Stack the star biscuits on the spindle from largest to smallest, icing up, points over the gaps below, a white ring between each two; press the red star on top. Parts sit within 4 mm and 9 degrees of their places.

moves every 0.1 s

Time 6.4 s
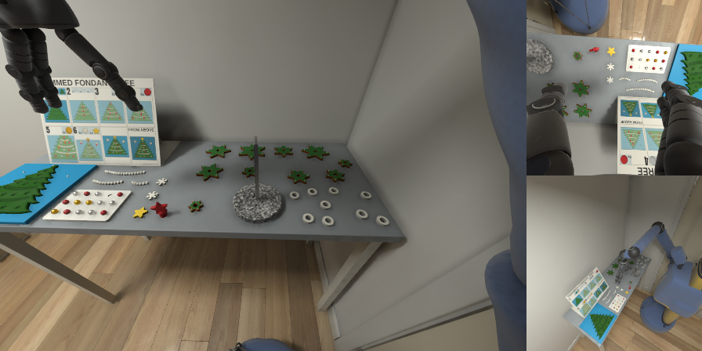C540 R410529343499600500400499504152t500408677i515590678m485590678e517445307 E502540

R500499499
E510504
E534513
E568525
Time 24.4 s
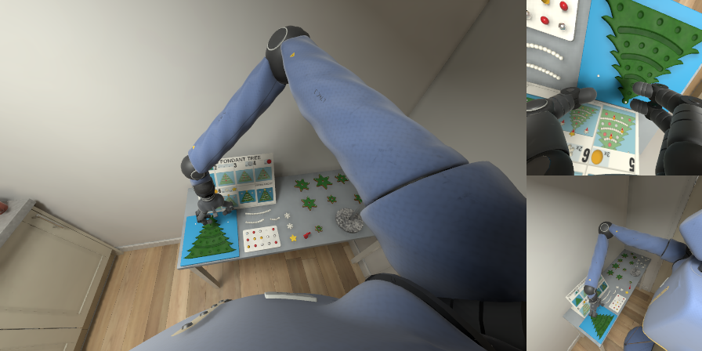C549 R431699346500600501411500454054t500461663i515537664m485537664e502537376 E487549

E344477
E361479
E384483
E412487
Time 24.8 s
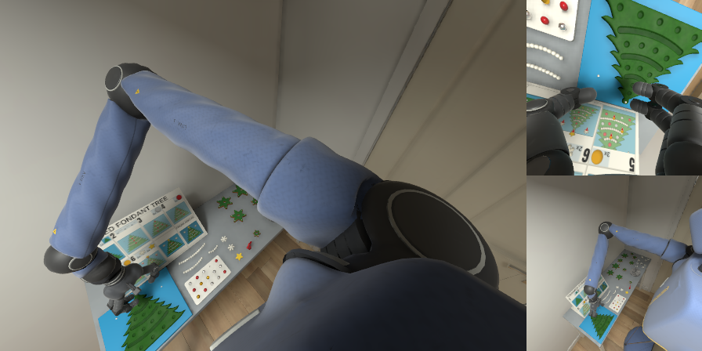C544 R378701289500600501452500412054t500461663i515537664m485537664e420538353 E453544

E443492
hold
hold
R500499499
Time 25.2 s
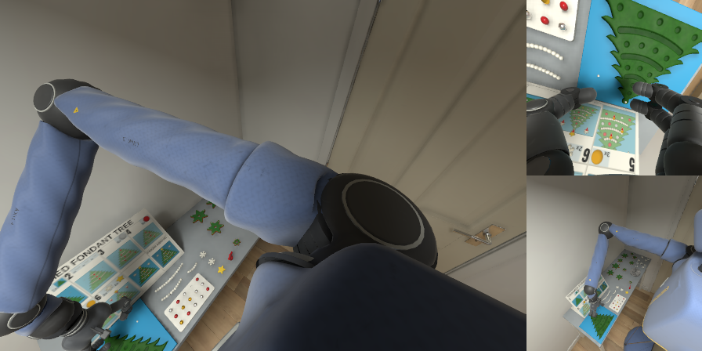C543 R370702271500600500465500406054t500461663i515537664m485537664e403539340 E445543

hold
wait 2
R501499499
R503498505e506508514
R507498513e513515529
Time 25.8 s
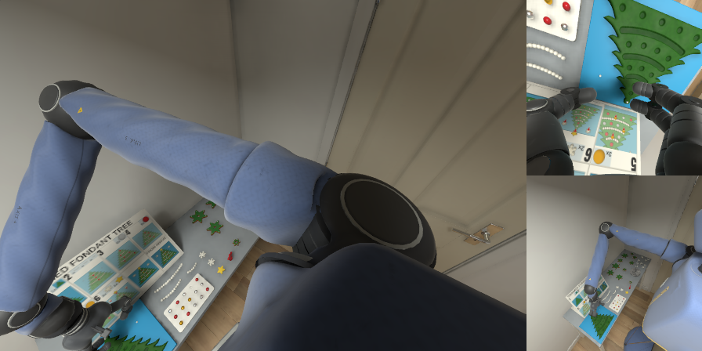C543 R371701272500600501465501406054t500461663i515537664m485537664e404540342 E445543

R513497527
R518496541500500500500
R523494550e528489542
R526494556e533487545
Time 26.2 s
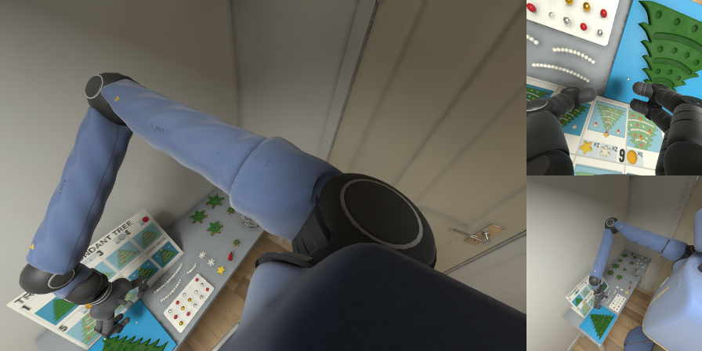C543 R379700291499600500465500406054t500461663i515537664m485537664e414540358 E445543

R526493559e537487546
R526494560500502500500e541488546
R525493559500503500500e543488544
R525493559500504499500e544490541
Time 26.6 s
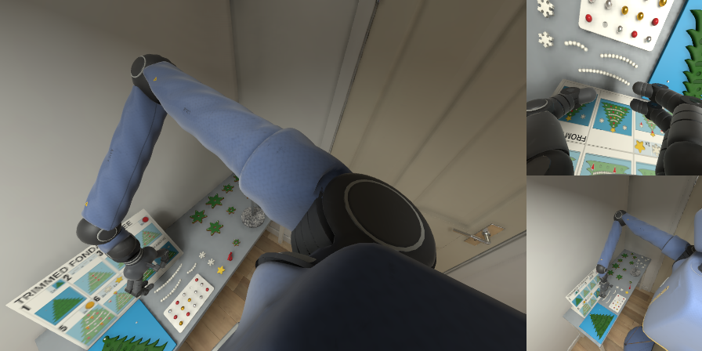C543 R390698316499600500463499407054t500461663i515537664m485537664e431534377 E445543

R524493561500505499500e545490538
R523494561500506500500e547491536
R522494561501506500500e547493533
R521494561501507500500e548494531
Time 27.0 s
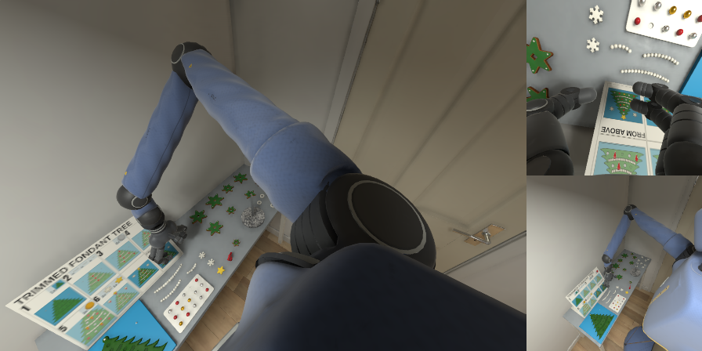C543 R399696340499600500456499410054t500461663i515537664m485537664e451529392 E445543

R521496561500507499500e546496527
R520497561500507499500e546498525
R519498561500508500500e543499521
R519499561501508500500e541501519
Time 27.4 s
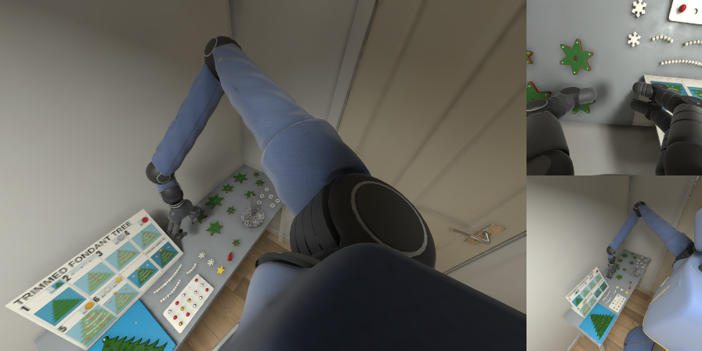C543 R408695366500600499446499416054t500461663i515537664m485537664e471527403 E445543

R517501562501508500500e539503517
R516503562501508500500e540510517
R515506561501508500500e546526520
R515509559500508500500e552546522
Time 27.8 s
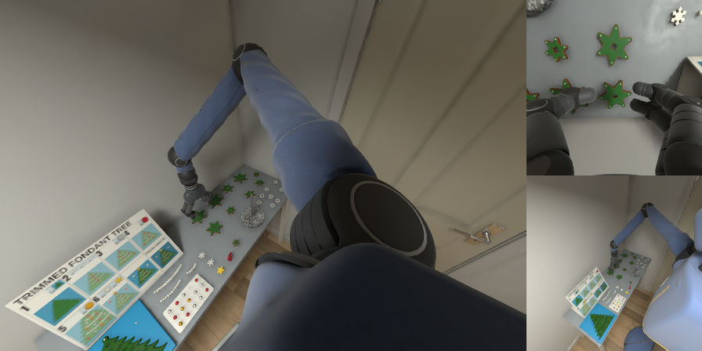C543 R416697397500600499436499423054t500461663i515537664m485537664e490532411 E445543

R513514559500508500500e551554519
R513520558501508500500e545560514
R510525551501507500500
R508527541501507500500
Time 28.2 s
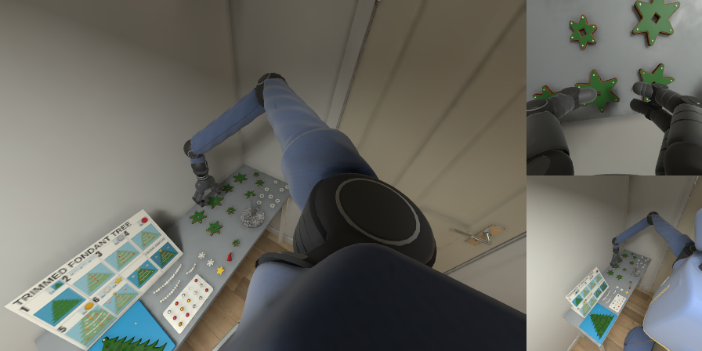C543 R420706418500600498428499430054t500461663i515537664m485537664e507553416 E445543

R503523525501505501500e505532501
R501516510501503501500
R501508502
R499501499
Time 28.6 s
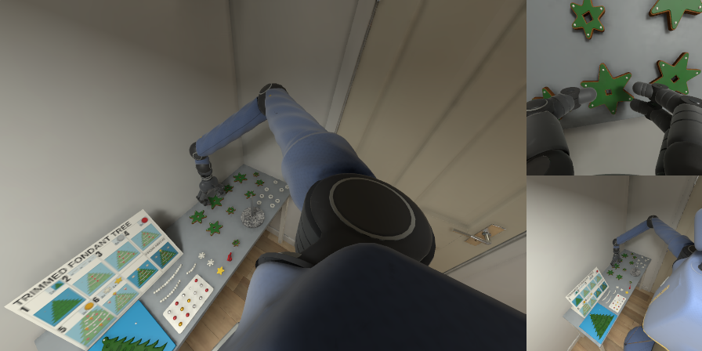C543 R422714425500600498425499434054t500461663i515537664m485537664e509561416 E445543

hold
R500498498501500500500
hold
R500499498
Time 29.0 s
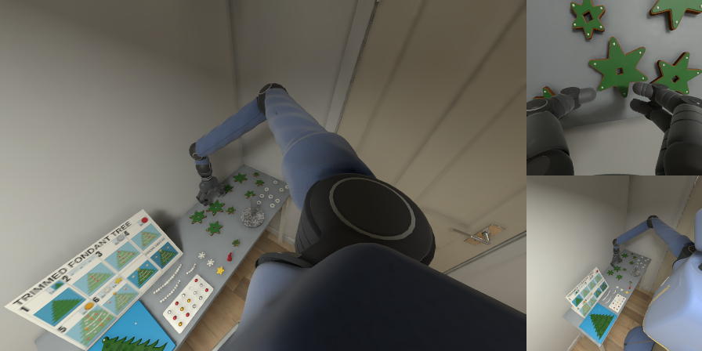C543 R422714425500600499425499434054t500461663i515537664m485537664e509561416 E445543

R502501493
R506503487
R512505476500499500500e512514501
R516508468500498500500e519518501
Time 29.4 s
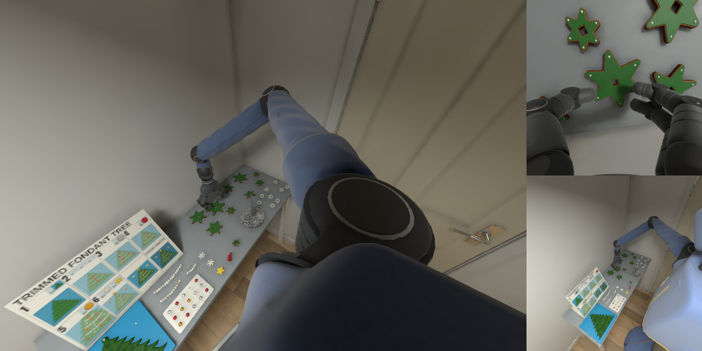C543 R425716418500600499425499433054t500461663i515537664m485537664e512563416 E445543

R517510470500498500500
R511511478500498501500
R506512487
R502511495
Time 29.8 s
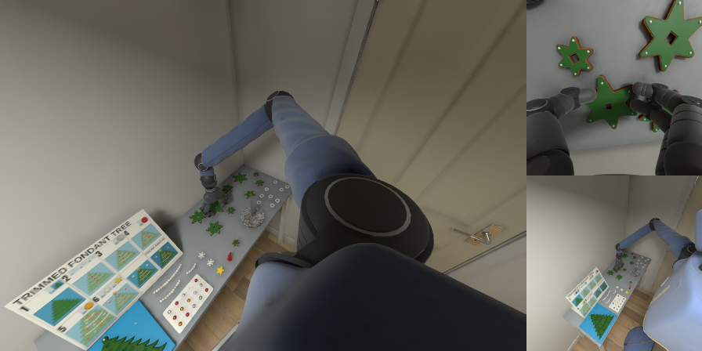C543 R429721411499600500427499432054t500461663i515537664m485537664e516568417 E445543

R500506498500500500500
hold
hold
R501498499
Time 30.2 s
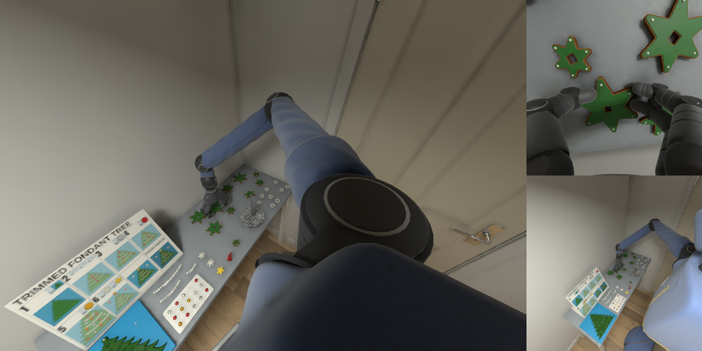C543 R429723411499600500427499432054t500461663i515537664m485537664e515569416 E445543

R500499499
R500503499
R501507499
R501506499
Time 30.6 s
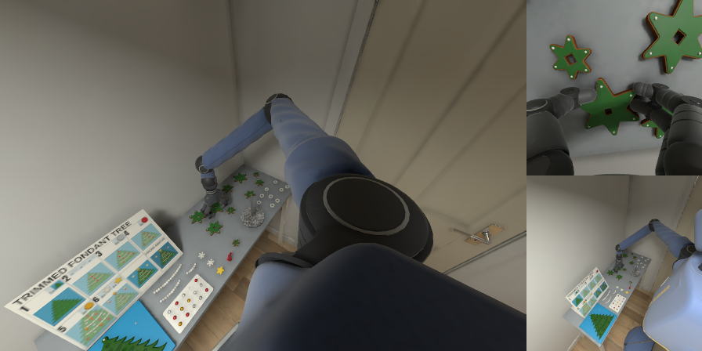C543 R429724411499600500427499432055t500461662i515538664m485538664e515570416 E445543

hold
Rt500501501
hold
Rt500501502i500499501
R501499499t500500502i500498501m500500501
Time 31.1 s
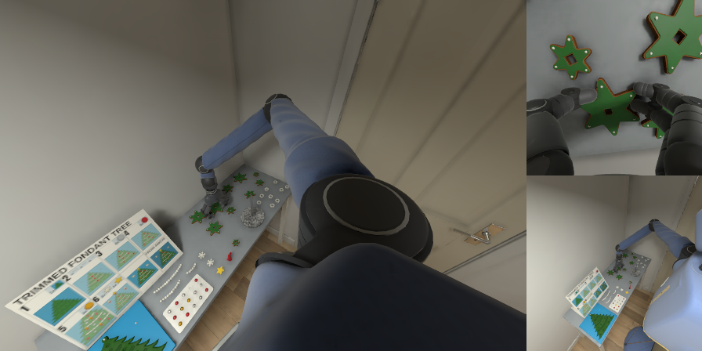C543 R429724411500600500427500432055t500461662i515539664m485538664e514570417 E445543

R500497499
R500497498
Rt500500501m500499500
hold
Ri500498499
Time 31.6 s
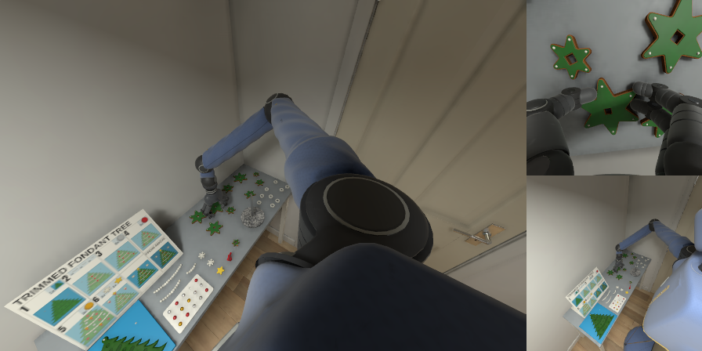C543 R429724411499600500427499432055t500461664i515538665m485538665e515570416 E445543

Ri500499500m500496495
Ri500501500m500488495
Ri500499500m500500501
Rt500505498i500497499m500500502
Rt500506498m500501502
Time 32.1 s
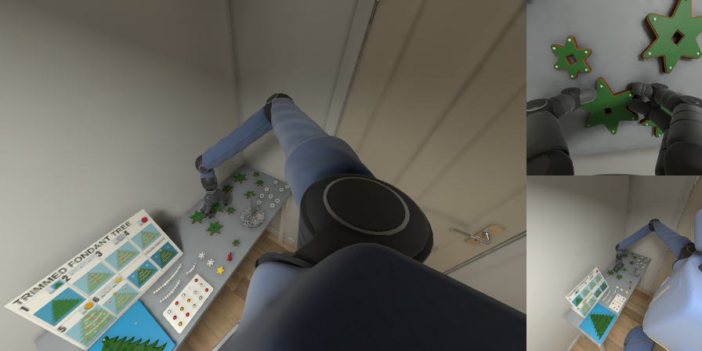C543 R429724411499600500427499432053t500461664i515537665m485536664e515570416 E445543

Rt500504498
Rm500499500
R500498499
hold
R500497499
